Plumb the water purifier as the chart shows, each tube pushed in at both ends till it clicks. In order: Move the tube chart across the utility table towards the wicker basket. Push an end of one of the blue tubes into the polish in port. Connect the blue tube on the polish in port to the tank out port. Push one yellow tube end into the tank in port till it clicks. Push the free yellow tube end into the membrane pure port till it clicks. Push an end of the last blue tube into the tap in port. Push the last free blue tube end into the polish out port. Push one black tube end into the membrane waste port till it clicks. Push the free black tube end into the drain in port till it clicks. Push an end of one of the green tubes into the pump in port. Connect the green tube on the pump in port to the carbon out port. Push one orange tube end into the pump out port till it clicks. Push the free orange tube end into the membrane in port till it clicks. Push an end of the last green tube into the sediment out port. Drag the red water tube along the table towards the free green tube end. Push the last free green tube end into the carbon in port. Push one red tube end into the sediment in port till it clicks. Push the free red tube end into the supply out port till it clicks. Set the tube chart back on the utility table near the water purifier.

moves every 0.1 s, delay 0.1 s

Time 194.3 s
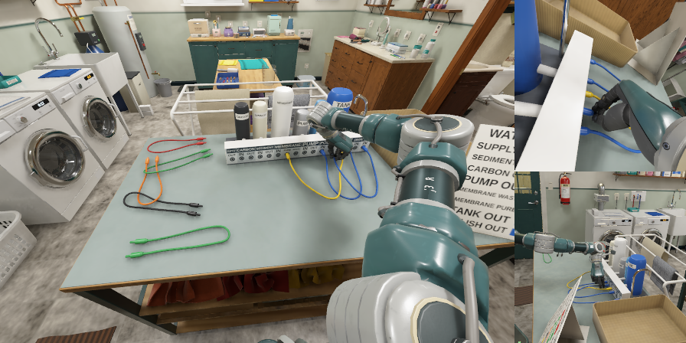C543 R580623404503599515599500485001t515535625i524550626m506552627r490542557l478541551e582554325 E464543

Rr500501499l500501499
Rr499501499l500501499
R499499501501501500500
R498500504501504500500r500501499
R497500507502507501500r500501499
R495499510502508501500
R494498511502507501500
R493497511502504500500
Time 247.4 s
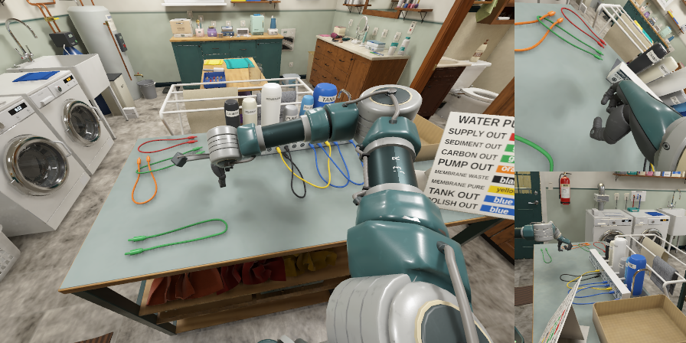C543 R470611359500600500468500595016t517525607i517569607m506543575r490540566l478539560e557545335 E464543

B459448485
B460450485
B462453486
B465456486
B468459488
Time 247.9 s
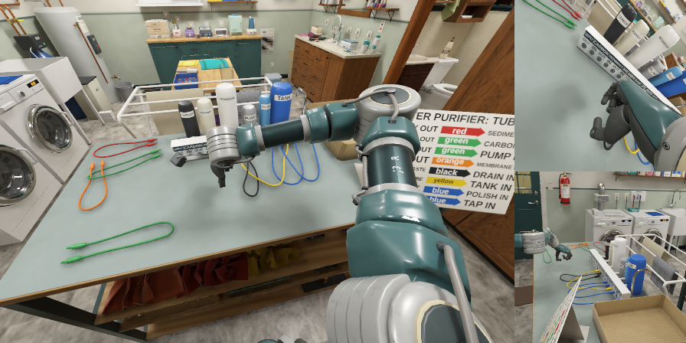C543 R470611359500600500468500595016t517525607i517569607m506543575r490540566l478539560e557545336 E464543

B471464489
B475469491
B480475492
B486481494
B491488496
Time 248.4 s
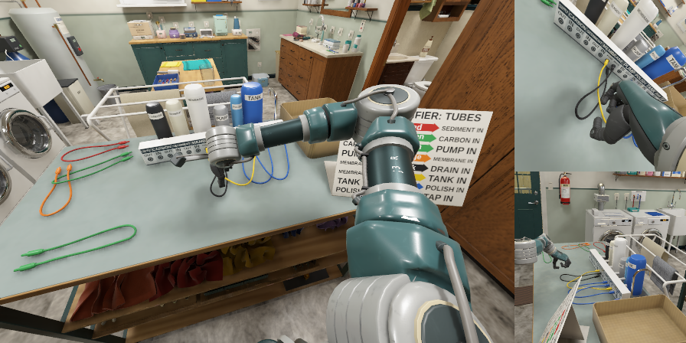C543 R470611359500600500468500595016t517525607i517569607m506543575r490540566l478539560e560545335 E464543

B496494498
hold
hold
hold
hold
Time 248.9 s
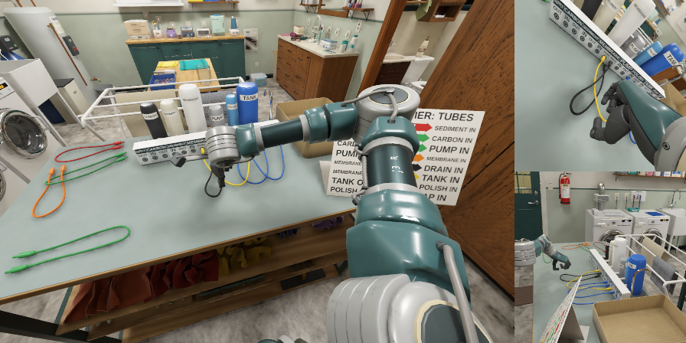C543 R470611359500600500468500595016t517525607i517569607m506543575r490540566l478539560e561545335 E464543

R499507498
R496515497
R495519496
R495516497
R498509497
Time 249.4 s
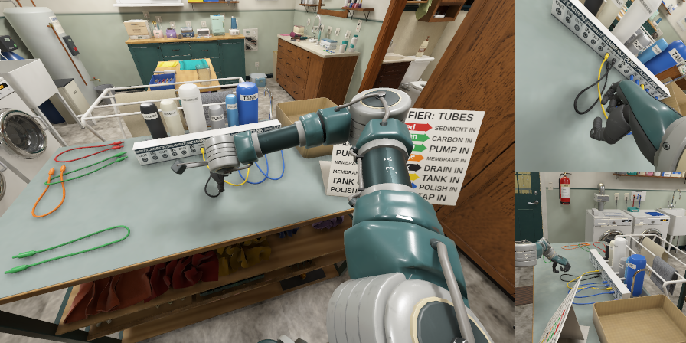C543 R469618358500600500468500595016t517525607i517569607m506543575r490540566l478539560e558548336 E464543

hold
R500500498
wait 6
R499499499
hold
hold
hold
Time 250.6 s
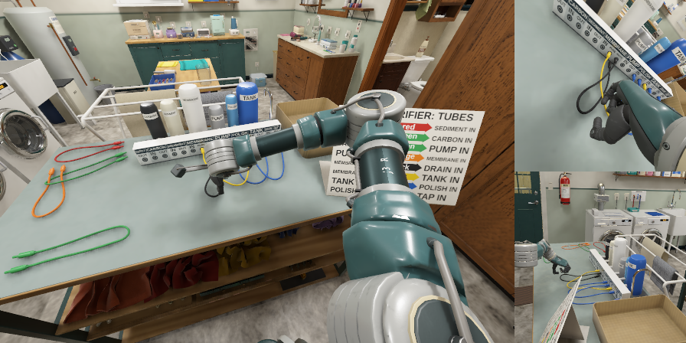C543 R468619358500600500468500595016t517525607i517569607m506543575r490540566l478539560e558548337 E464543

R495509495t500502499i500499500
R490519493t501508497i501493497m500500498r500500498l501501498
R489523493t500502499i500498499m500500499r500499500l501500500
R492521495t501508498i501493498m500500498r500500498l500500498
R496518496t500498501i500502502m500501501r500500501l500500501
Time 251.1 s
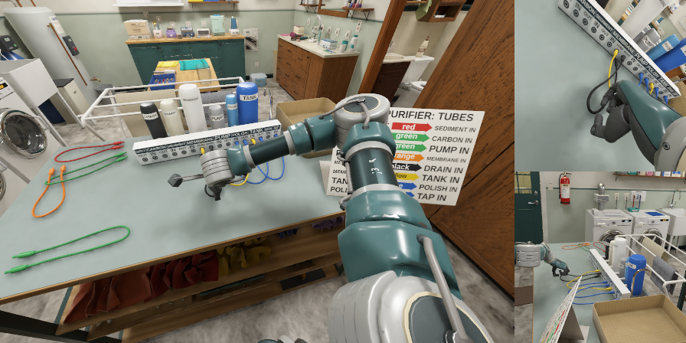C543 R465627356500600500468500595009t518530605i518564606m506543573r490540565l479539559e553552338 E464543

R499516497t500501500i500497500m500501500r500501500l500500499
R500513498t499496502i499503502m500500501r500500501l500500501
R500510499m500500501r500500501
hold
R500501499
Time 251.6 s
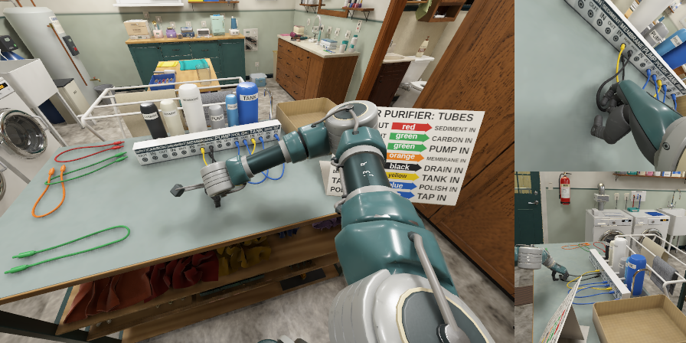C543 R464633356500600500468500595011t517528606i518565607m506544574r490540566l478539560e551555339 E464543

Rt500499500i500502501
hold
Rt500502500i500498501
R500501499t500504500i500496501
hold
Rt500504500i500496500
Ri500496500
Ri500496500
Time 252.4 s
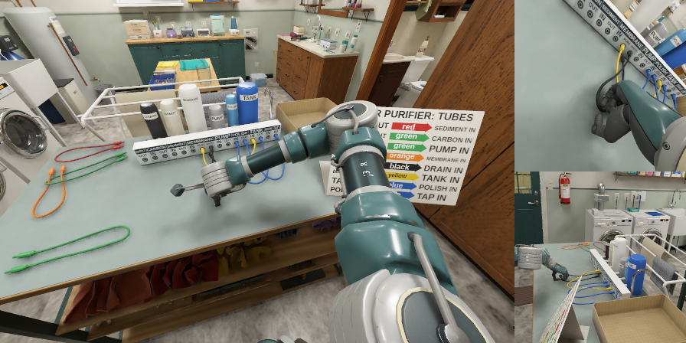C543 R464633356499600500468500595005t517532606i518561607m506544574r490540566l478539560e551555339 E464543

Rt500502500i500496501
Rt500503500i500496501
Ri500496501
Rt500503500i500495500
Rt500503500i500495500
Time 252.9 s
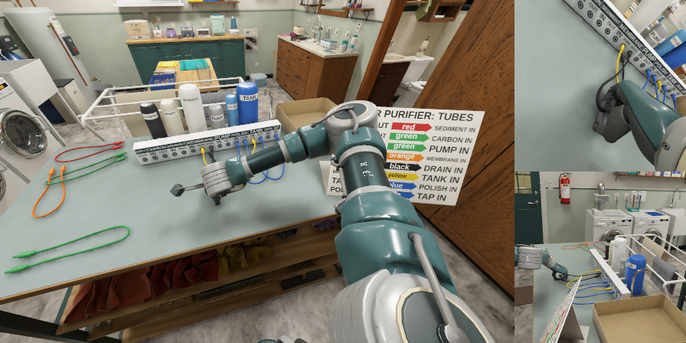C543 R464633356499600500468500595000t517536606i519556608m506544574r490540566l478539560e551555339 E464543

hold
Rt500503500i501495500
Rt500504499i501495499
Rt500501499i500498499
Rt501504497i501495497m500500498r500500498l501500498
Rt501505497m500500497r500500497
Rm500500497r500500497l501500497
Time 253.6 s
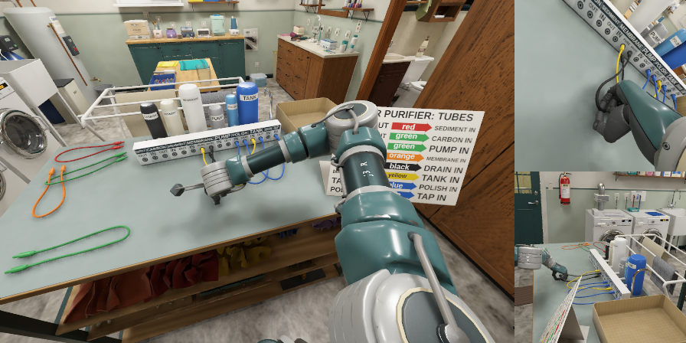C543 R464633356499600500468500595000t518537606i519554608m506544573r490540564l479539558e551555339 E464543

Rm500500497r500500497
Rm500500497r500500497l501500497
Rm500500497r500500497
Rt500505498i501494498m500500497r500500497l500500498
R500498498t500508496i501492496m500500497l500501498
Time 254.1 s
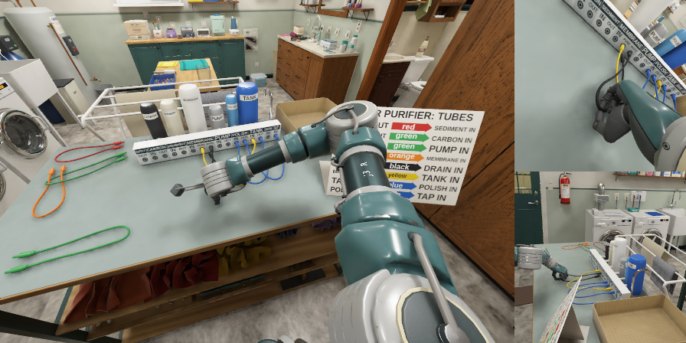C543 R464633356499600500468500595000t518537606i520554608m506544567r490540560l479539554e551555339 E464543

R500494498m500500497r500501498
R500490498i501492496m500500497r500501498l500501498
R500490498
R500493499m500501498r499501498l500501499e501495499
Rl500501499e500496500
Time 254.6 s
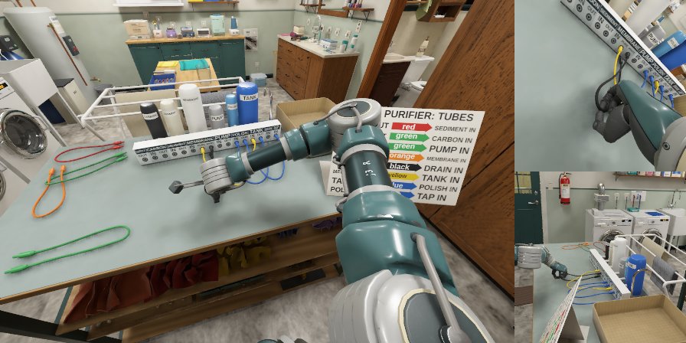C543 R464629356500600500468500595000t518537606i519554608m506544563r490541557l479541552e552552339 E464543

hold
Rr500502499l500501499
R501499497
R504489491501504500500
R509478485500509500500
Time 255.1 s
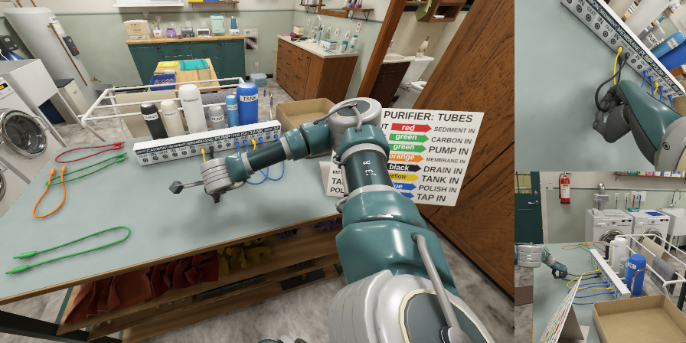C543 R465629354500600500470500595000t518537606i519554608m506545563r490543556l478542551e552552339 E464543

R511469482500513500500
R512465483500514500500
R510463487500514499500
R509461490500514499500i502490495
R509459492500514500500t501507496e501481496
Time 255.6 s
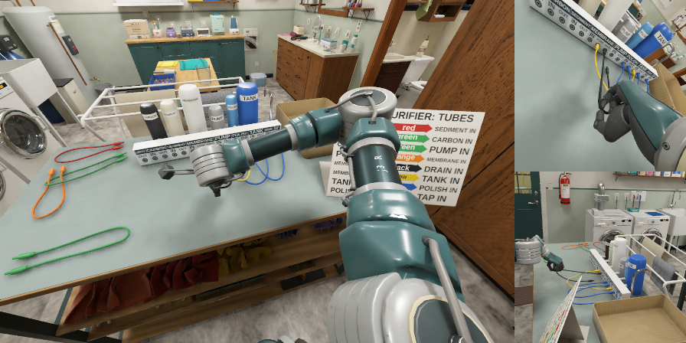C543 R471611349500600500495500600000t518540605i518559610m506545563r490543556l478542551e554546336 E464543

R509458492500513500500e501480495
R509457492500513499500
R509457493500513499500t500501499i503483490
R512460500500514500500t500502499i502490494
R517467506500515500500
